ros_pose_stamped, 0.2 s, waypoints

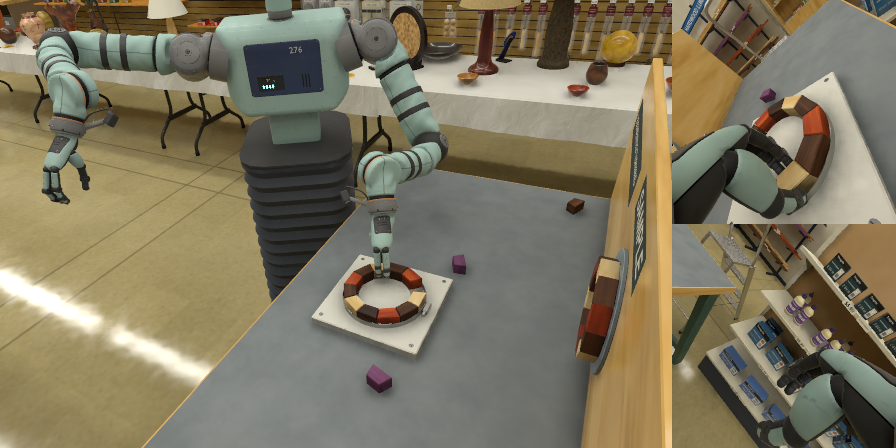R 428 -428 243, 0 0 -100, 92 -39 0, 41, tips 12 12 104, 17 66 105, 4 67 105. L 499 190 43, 0 0 -100, -100 0 0, 26, tips 12 -20 104, 18 -59 106, 3 -59 105. Base. Camera 1260 124 676, -83 -2 -56, 2 100 -8
right_pose: {position: {x: 0.4280, y: -0.4275, z: 0.2426}, orientation: {x: 0.834, y: 0.552, z: -0.002, w: 0.000}}
right_gripper: {position: 0.0414}
right_thumb: {thumb_x: 0.0124, thumb_y: 0.0122, thumb_z: 0.1042}
right_index: {index_x: 0.0172, index_y: 0.0659, index_z: 0.1051}
right_middle: {middle_x: 0.0038, middle_y: 0.0665, middle_z: 0.1049}
left_pose: {position: {x: 0.4995, y: 0.1897, z: 0.0428}, orientation: {x: 0.709, y: -0.706, z: -0.002, w: 0.001}}
left_gripper: {position: 0.0259}
left_thumb: {thumb_x: 0.0122, thumb_y: -0.0205, thumb_z: 0.1043}
left_index: {index_x: 0.0181, index_y: -0.0586, index_z: 0.1056}
left_middle: {middle_x: 0.0035, middle_y: -0.0594, middle_z: 0.1052}
base: {forward: 0.0000, left: 0.0000, turn_left: 0.000}

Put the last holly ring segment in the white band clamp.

right_pose: {position: {x: 0.4287, y: -0.4277, z: 0.2423}, orientation: {x: 0.834, y: 0.552, z: -0.002, w: 0.002}}
right_gripper: {position: 0.0422}
right_thumb: {thumb_x: 0.0125, thumb_y: 0.0123, thumb_z: 0.1042}
right_middle: {middle_x: 0.0038, middle_y: 0.0666, middle_z: 0.1048}
left_pose: {position: {x: 0.4996, y: 0.1901, z: 0.0430}, orientation: {x: 0.708, y: -0.706, z: -0.001, w: 0.001}}
left_gripper: {position: 0.0412}
left_thumb: {thumb_x: 0.0123, thumb_y: -0.0120, thumb_z: 0.1043}
left_index: {index_x: 0.0181, index_y: -0.0659, index_z: 0.1054}
left_middle: {middle_x: 0.0035, middle_y: -0.0663, middle_z: 0.1052}
base: {forward: 0.0005, left: -0.0003, turn_left: 0.000}
